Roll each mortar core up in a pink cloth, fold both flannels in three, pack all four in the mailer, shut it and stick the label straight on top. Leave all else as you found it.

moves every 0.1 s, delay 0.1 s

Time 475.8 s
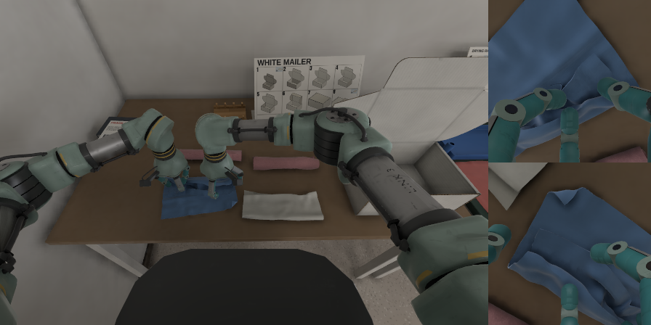C550 R478643347498600500403498476066t500437648i526515647m475515647e544568325 L445643349503600500400503503026t500538647i511494647m489494646e391582302 E500550

Rt500513499i494497501m506497501
Rt500508499i494496501m506496501
Ri493496500m507496500
Ri492495498m508495498
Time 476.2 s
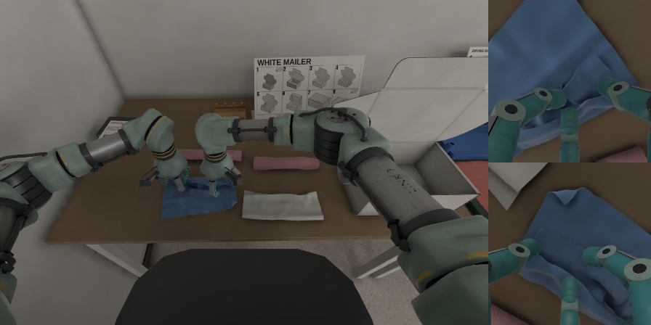C550 R478643347498600500403498476038t500461647i519511648m482511648e544568325 L445643349503600500400503503026t500538647i511494647m489494646e391582302 E500550

hold
hold
Ri498499500
hold
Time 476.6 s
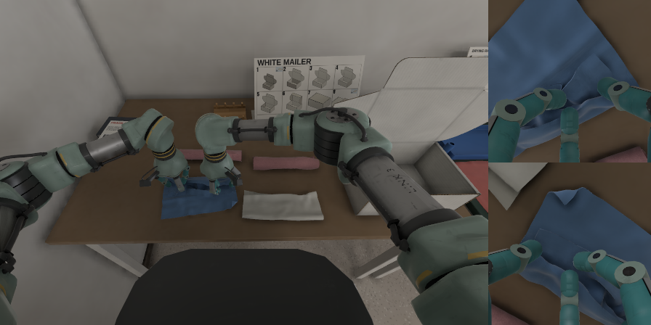C550 R478643347498600500403498476025t500462647i511506647m490506646e544568325 L445643349503600500400503503026t500538647i511494647m489494646e391582302 E500550

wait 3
R501501499 L501501500
R500504499 L501504500
R498509500 L501508500
R497511501 L501511500
R498511501 L501511501
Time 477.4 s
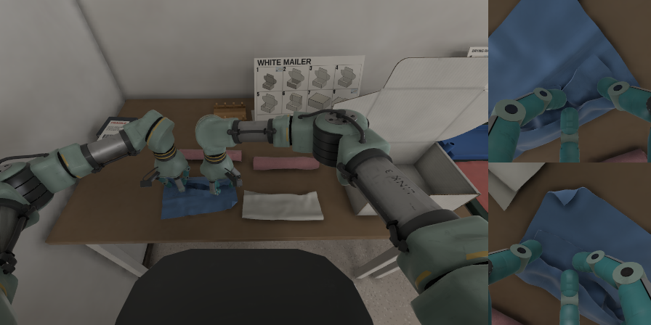C550 R477645348498600500403498476025t500462647i510506647m490506646e543569325 L445645349503600500400503503026t500538647i511494647m489494646e392583302 E500550

R499509500 L501510500
R500507499 L501507500
R501505499 L501505499
R501503499 L500503499
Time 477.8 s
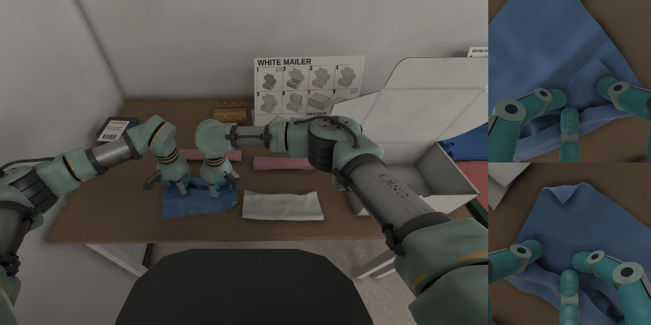C550 R476649348498600500403498476025t500462647i510506647m490506646e541572324 L445649350503600500400503503026t500538647i511494647m489494646e393585301 E500550

R501502499 L500502499
hold
hold
hold
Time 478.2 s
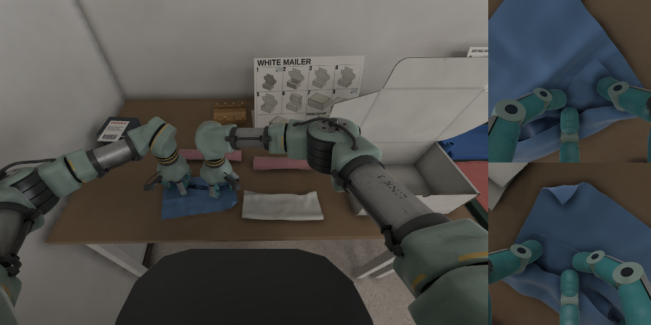C550 R476650348499600500403499476025t500462647i510506647m490506646e541573324 L445650350503600500400503503025t500538647i510494647m489494646e393585301 E500550

Lt500491502
Lt500492503
Lt500491502
Lt500488499
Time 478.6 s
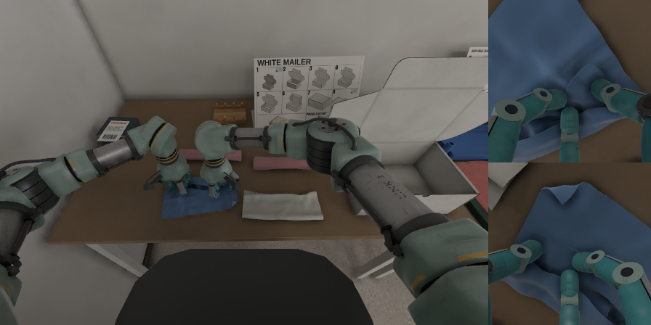C550 R476650349499600500403499476025t500462647i510506647m490506646e541573324 L445650350503600500400503503021t500531649i510494647m489494646e393585302 E500550

Lt500486498
Lt500486497
Lt500486497
R501501498 Lt500487496
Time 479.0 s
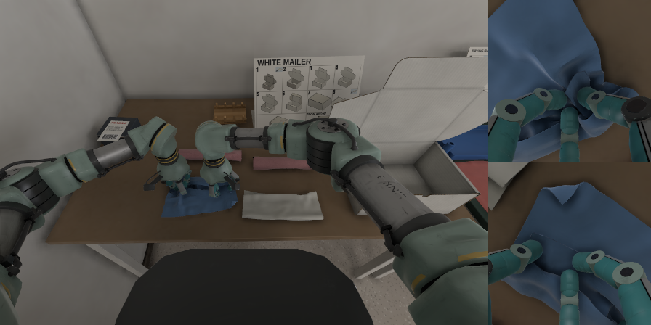C550 R476650349499600500403499476025t500462647i510506647m490506646e541573324 L445650350503600500400503503010t500515647i510494646m489494646e393585302 E500550

Lt500487496
hold
hold
hold
Rt500510500
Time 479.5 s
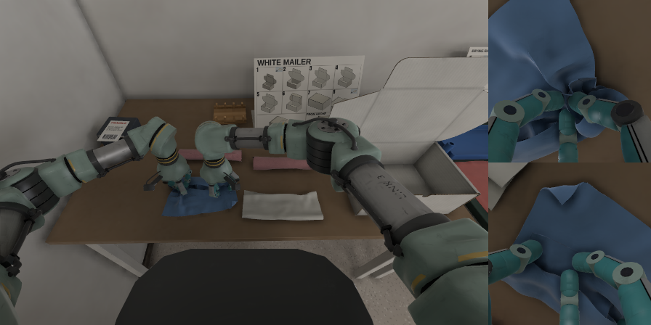C550 R476650348499600500403499476025t500462647i510506647m490506646e541573324 L445650350503600500400503503007t500508646i510491647m489492647e393585301 E500550

Rt500507503
Rt500508502
Rt500510501
Rt500512499
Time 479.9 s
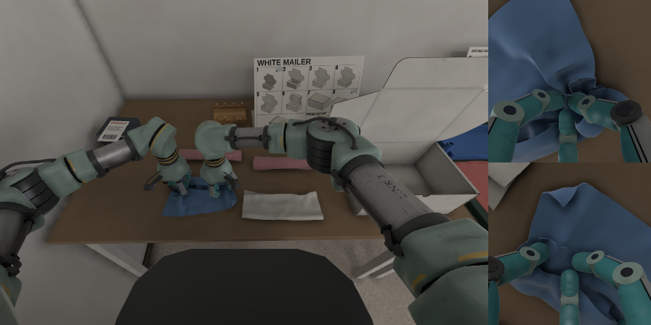C550 R476650349499600501403499476019t500470649i510506647m490506646e541572324 L445650350503600500400503503007t500507646i510491647m489492647e393585302 E500550

Rt500513498
Rt500513498
Rt500513497
Rt500513496
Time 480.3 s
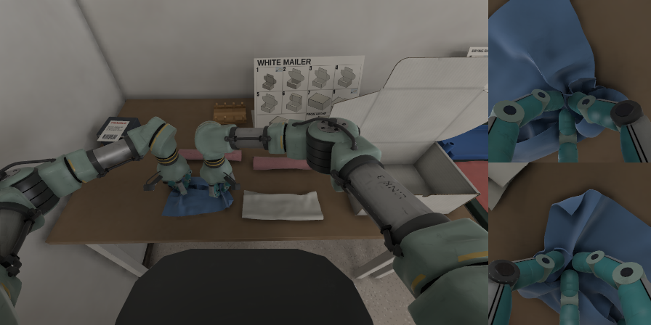C550 R476650348499600500403499476008t500487646i510506647m490506646e541573324 L445650350503600500400503503007t500507646i510491647m489491647e393585301 E500550

Rt500511496
hold
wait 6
Lt500505500
Lt500507499
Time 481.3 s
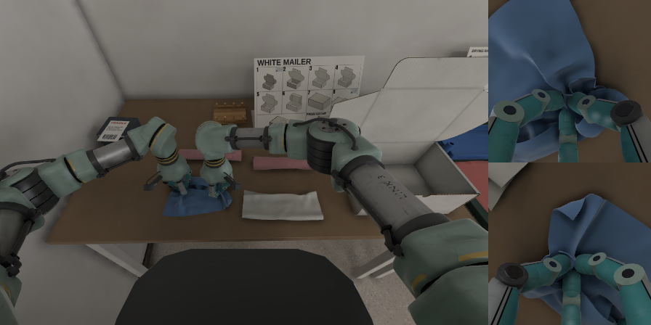C550 R476650348498600500403498476006t500492646i509509647m490508647e541573324 L445650350503600500400503503007t500507646i510491647m489491647e393585301 E500550

Lt500507499
Lt500509499
Lt500511501
Lt500513501
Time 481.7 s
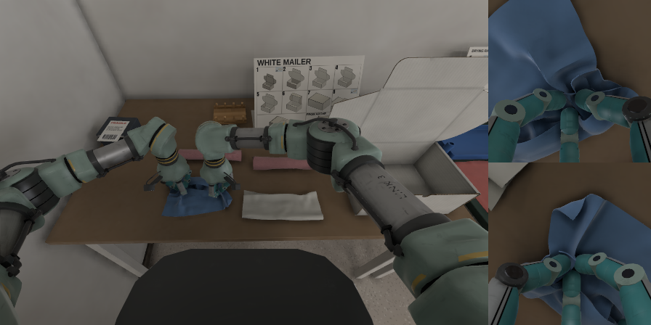C550 R480655347498600500403498476006t500492646i509509647m490508647e544578322 L449655349503600500400503504011t500516645i510493647m489494647e396590301 E500550

Lt500514501
Lt500514501
Lt500511501
hold
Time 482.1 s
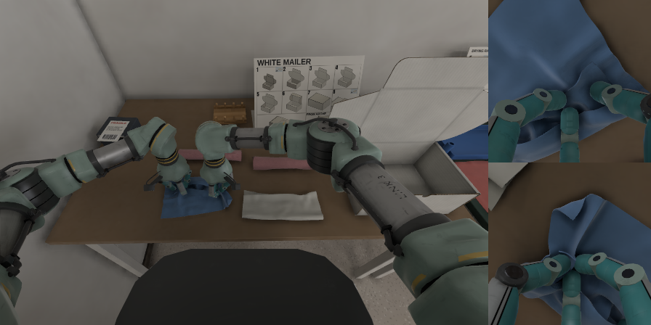C550 R480655347498600500403498476006t500492646i509509647m490508647e544578322 L449655349503600500400503504022t500532646i510493646m489494646e396590301 E500550

hold
hold
Rt500493500
Rt500493499
Rt500493498
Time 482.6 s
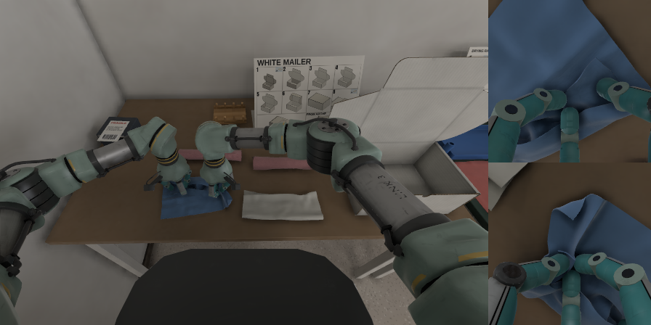C550 R480655347498600500403498476007t500489646i509508647m490507646e544578322 L449655349503600500400503504025t500537646i510494646m489494646e396590301 E500550

Rt500490500
Rt500488501
R502500499t500486502
Rt500486501
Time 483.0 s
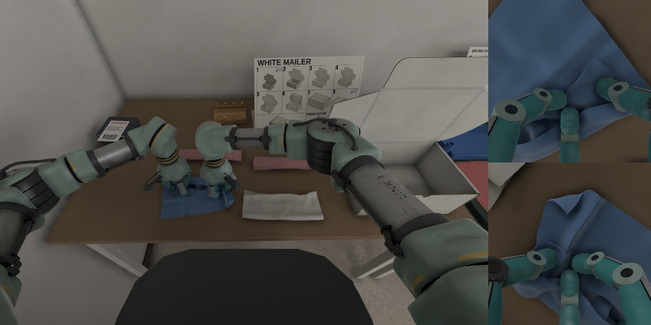C550 R476650348498600500403498476015t500477645i509507646m490506646e541573324 L445650350503600500400503503025t500537646i510494646m489494646e393585301 E500550

Rt500486501
hold
hold
hold
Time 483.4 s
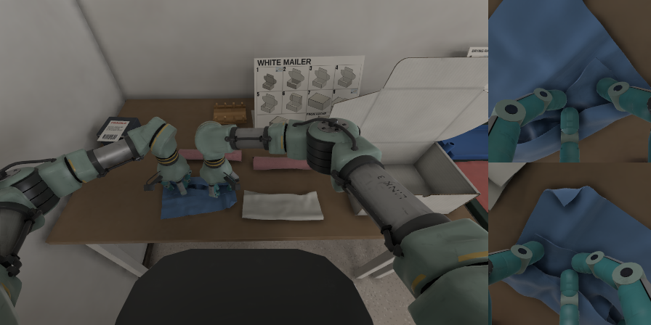C550 R476650348498600500403498476023t500464646i509506646m490506646e541573324 L445650350503600500400503503025t500537646i510494646m489494646e393585301 E500550

hold
R502498499 L501497499
R502494499 L500494499
R503489499 L500489499
R503484498 L499484498
R504481498500497500500 L498481497500502500500
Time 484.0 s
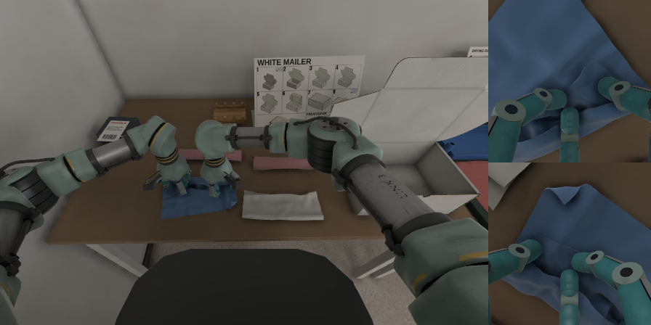C550 R477649348499600500403499476025t500461646i510506647m490506646e542572324 L445649350503600500400503503026t500539647i510494647m489494646e393585301 E500550

R504481496500494500500 L497481495500505500500
R504484495500488500500 L497484493500511501500
R504487494500483500500 L498487490500515501500
R504491493500479500500 L498491488500518501500
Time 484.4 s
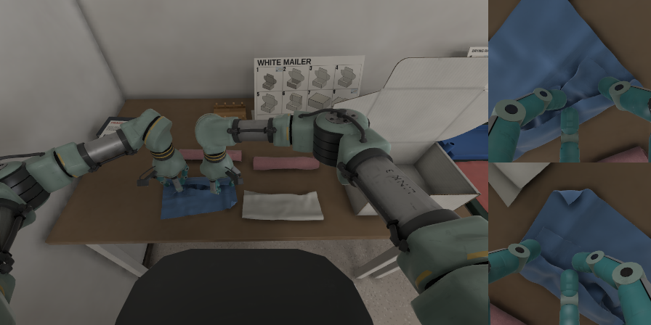C550 R478643347499600500405499469025t500461646i510506647m490506646e544568325 L444643349503600500400503509026t500539647i510494647m489494646e390581301 E500550

R504493492500477499500 L498493488500519501500
R503494492500477499500 L498494488501520501500
R503495492500477499500 L498494488501520501500
R503495492500478500500 L498495488500520501500
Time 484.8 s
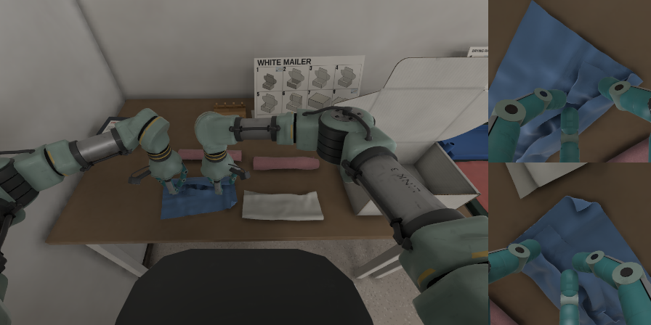C550 R479641345499600500416499445025t500461646i510506647m490506646e545567325 L443641345502600500405502531026t500539647i510494647m489494646e388578301 E500550

R502496492500478500500 L499496488500520501500
R502497492501478500500 L500497488500520501500
R502498493501478500500 L499497488500520501500
R501498492500478500500 L499497488500520501500
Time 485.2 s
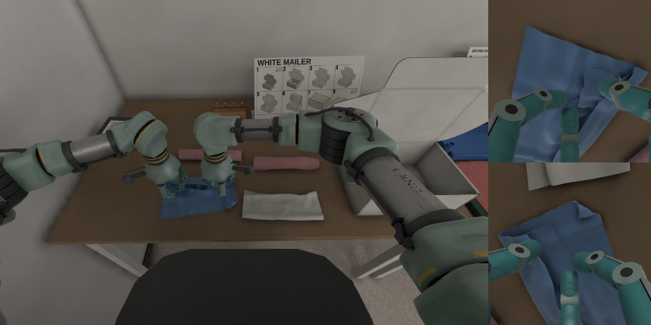C550 R479640343500600500435500424025t500461646i510506647m490506646e547568325 L442640341500600500416500554026t500539647i510494647m489494646e385575300 E500550

R500498493500478500500 L499498487500520500500
R500499492500477500500 L500499487500521500500
R500500492500477500500 L500501487500521500500
R500501492500478500500 L501501488500521500500
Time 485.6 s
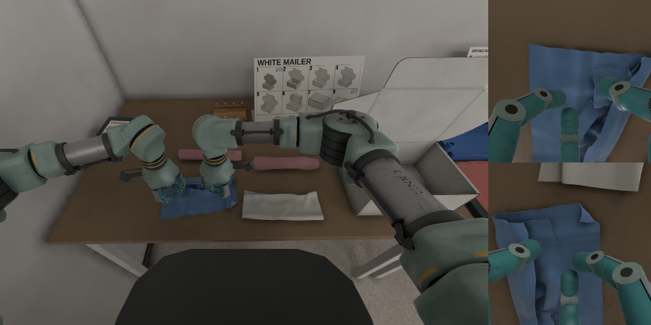C550 R479639341500600500458500409025t500461646i510506647m490506646e547569325 L441639337500600500431500573026t500539647i510494647m489494646e383573298 E500550

R500502492500478500500 L501501488500520500500
R500502492500478500500 L501502488500520500500
R500502492500477500500 L500502488500521500500
R500503492500478500500 L500504487500521500500
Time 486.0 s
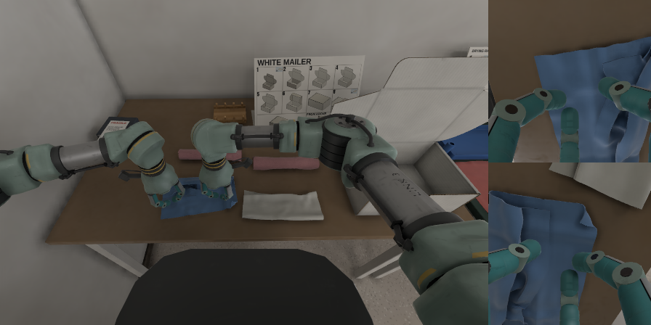C550 R479640338500600500484500401025t500461646i510506647m490506646e547572325 L442640333500600500452500588026t500539647i510494647m489494646e382572297 E500550

R500504491500478500500 L501504488500520500500
R500504492500482500500 L501504489500517500500
R501503494500486500500 L501503491500514500500
R501502496500492501500
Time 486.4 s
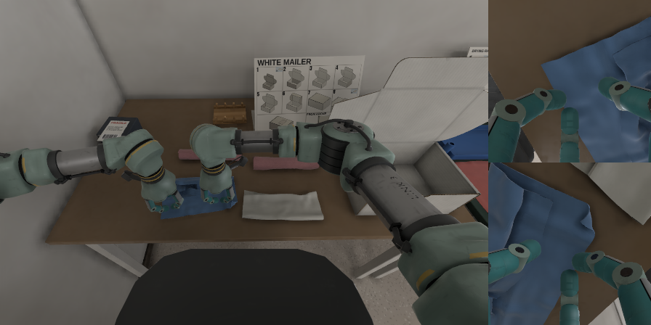C550 R479642336500600500510500401025t500461646i510506647m490506646e547574324 L442642329500600500475500597026t500539647i510494647m489494646e381572296 E500550

R501500498500496501500
hold
hold
hold
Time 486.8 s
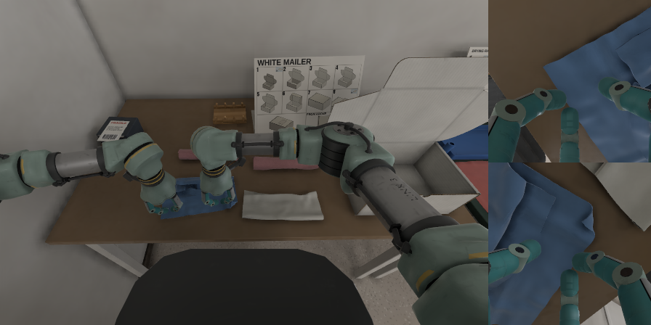C550 R479643335500600500518500402025t500461646i510506647m490506646e548575324 L442643328500600500482500598026t500539647i510494647m489494646e380572296 E500550

R501502497 L501502499
R500506496 L502505499
R500511494 L502510498
R499513493 L503513498
R500513494 L502513498
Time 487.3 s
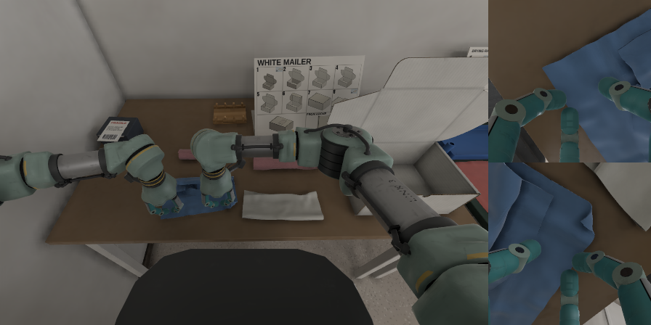C550 R478645334500600500518500402025t500461646i510506647m490506646e548577323 L442645328500600500482500598026t500539647i510494647m489494646e381573296 E500550

R500511495 L502511499
R501508498 L501508499
R501505498 L501505499
R501503499 L501503499
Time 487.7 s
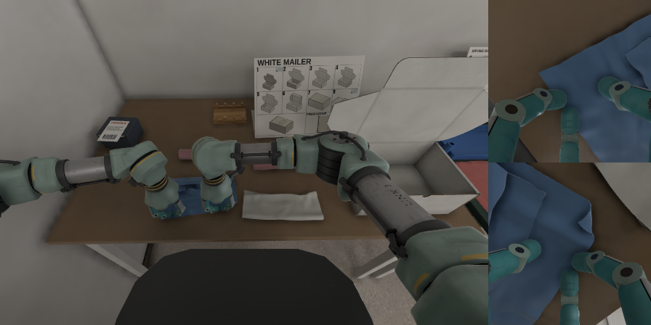C550 R478649333500600500518500402025t500461646i510506647m490506646e547580322 L442649328500600500482500598026t500539647i510494647m489494646e382575296 E500550

R501502499 L501502499
hold
hold
Lt500490500
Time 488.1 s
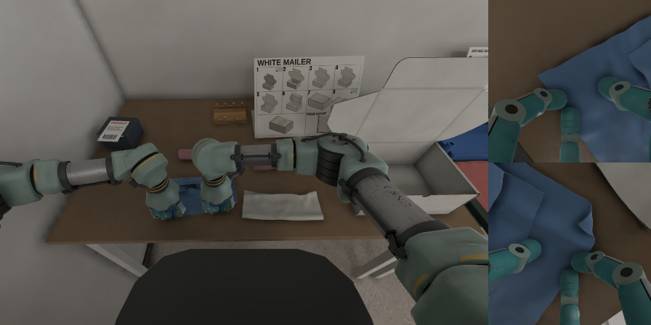C550 R478650333500600500518500402025t500461646i509506646m490506646e547581322 L442651328500600500482500598026t500539647i510494646m490494646e382576296 E500550

Lt500493503
Lt500492502
Lt500490501
Lt500487499
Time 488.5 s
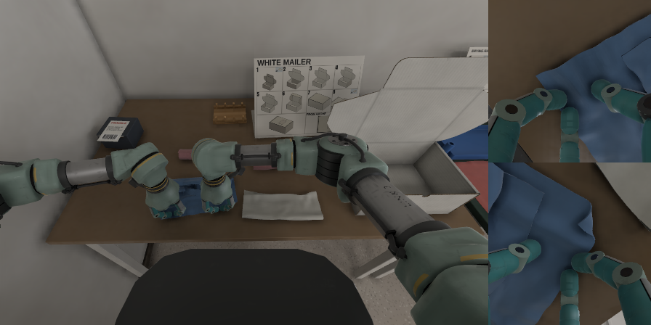C550 R478650333499600500518500402025t500461646i509506646m490506646e547581322 L442650328500600501482499598021t500532649i510494647m490494646e382576296 E500550

Lt500487498
Lt500486497
Lt500487497
Lt500487496
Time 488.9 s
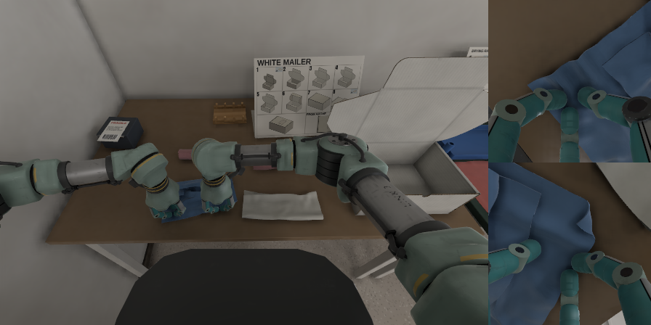C550 R478650333499600500518500402025t500461646i509506646m490506646e547581322 L442650328500600501482500598010t500516647i510494646m490494646e382576296 E500550

R501501499 Lt500490497
hold
hold
hold
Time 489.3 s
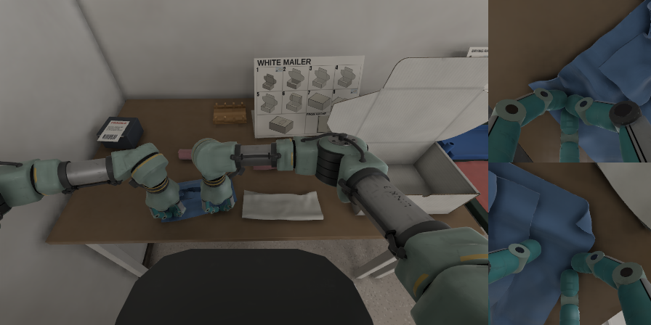C550 R478650333499600500518500402025t500461646i509506646m490506646e547581322 L442651328500600500482500598002t500503644i510494646m490494646e382576296 E500550

Rt500501500
Rt500508503
hold
Rt500509502
Rt500513500
Rt500514499
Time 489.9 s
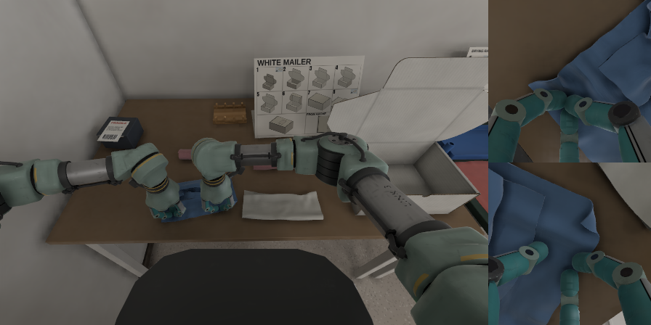C550 R478650334499600501518501402020t500469649i510506647m490506646e547581322 L442651328500600500482500598002t500503644i510494646m490494646e382576296 E500550

Rt500514498
Rt500515497
Rt500514496
Rt500513495
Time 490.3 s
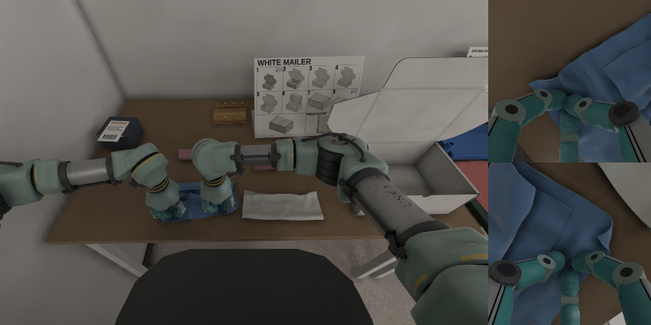C550 R478650333499600500518501402006t500489646i509505646m490506646e547581322 L442651328500600500482500598002t500503644i510494646m490494646e382576296 E500550

hold
hold
hold
Rt500505498
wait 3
R501498498 L501497498
R501495498 L501495498
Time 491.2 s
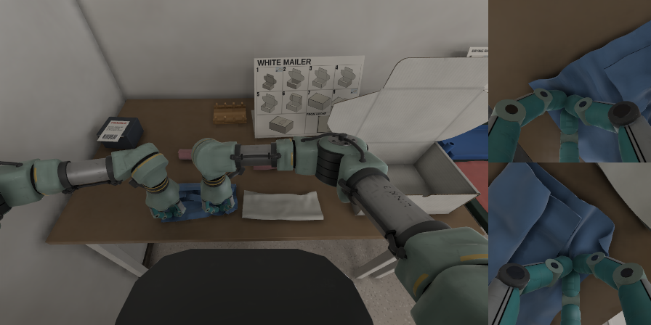C550 R478650333499600500518500402003t500494645i509507646m491507646e547581322 L442651328500600500482500598002t500503644i510494646m490494646e382576296 E500550

R501491496 L500491497501501500500
R502488494501501500500 L500488495i500501500
R502489490502503500500 L500488492502503500500
R501492487503505500500 L501491491503505500500
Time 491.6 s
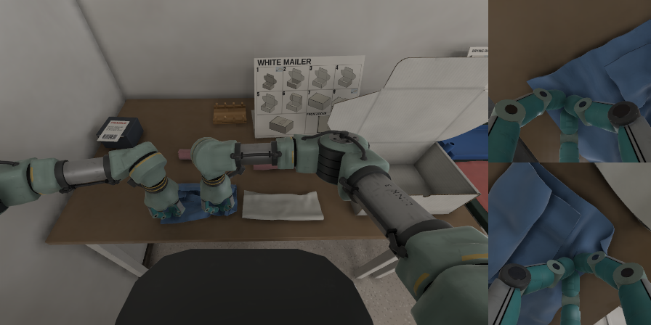C550 R478648332500600500517500402002t500497644i510507647m490507647e547579322 L442648327500600501483499598002t500503644i510493647m490493646e381575295 E500550

R501495487503505500500 L501495491503505501500
R501497489503504500500 L501497493503504501500
hold
hold
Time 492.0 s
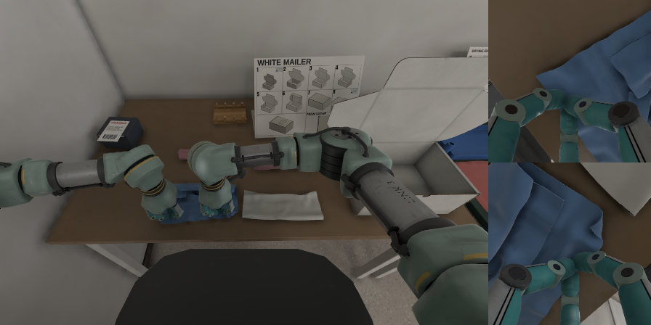C550 R478647328500600504512504401002t500497644i510507647m490507647e548578323 L442647325500600504488496599003t500503644i511493647m490493646e380574294 E500550

L501499499500501500500
hold
hold
Lt500510503
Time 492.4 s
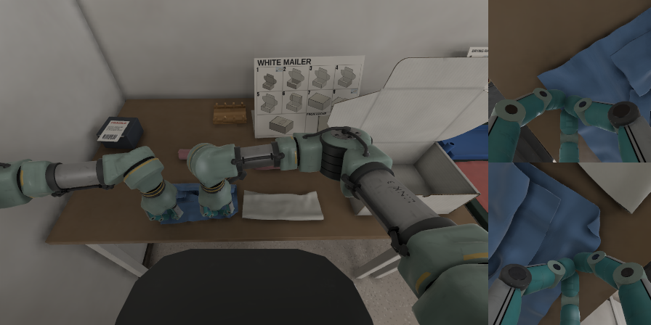C550 R478647328500600504511504401002t500497644i510507647m490507647e548577323 L442647324500600504489496599003t500503644i511493647m490493646e379574294 E500550

Lt500507499
Lt500507499
Lt500509499
Lt500512502
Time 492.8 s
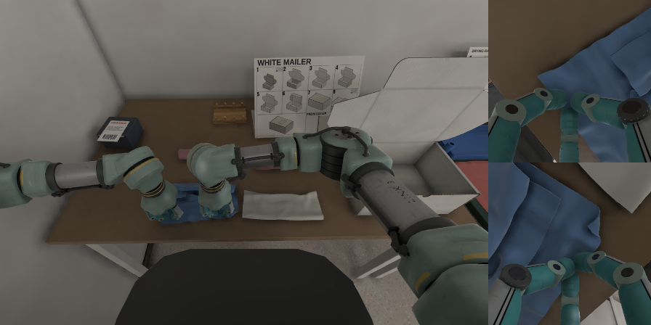C550 R478646328500600504511504401002t500497644i510507647m490507647e548577323 L442647324500600504489496599007t500510644i510494647m489494646e379574294 E500550

Lt500514502
Lt500514502
Lt500514501
Lt500511501
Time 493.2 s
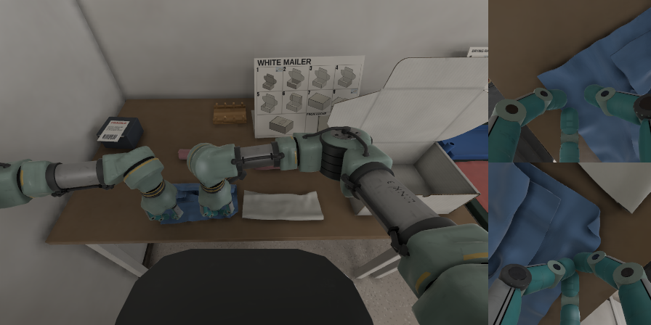C550 R478646328500600504511504401002t500497644i510507647m490507647e548577323 L442647324500600504489496599018t500526646i510494647m489494646e379574294 E500550

hold
hold
hold
Rt500489503
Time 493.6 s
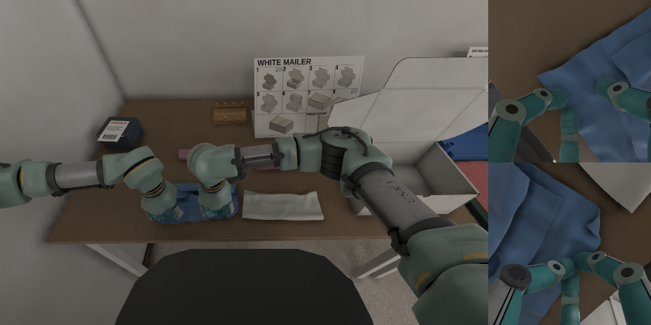C550 R478646328500600504511504401002t500497644i510507647m490507647e548577323 L442647324500600504489496599025t500537647i510494647m489494646e379574294 E500550

Rt500493499
Rt500492499
Rt500490500
Rt500487502
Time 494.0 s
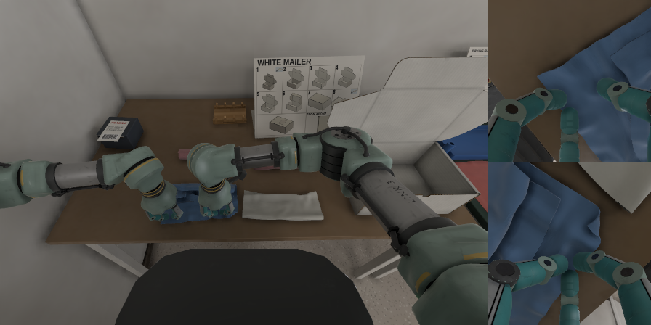C550 R478646328500600504511504401008t500488643i510506647m490506646e548577323 L442647324500600504489496599025t500537647i510494647m489494646e379574294 E500550

Rt500486502
Rt500486502
Rt500489501
hold
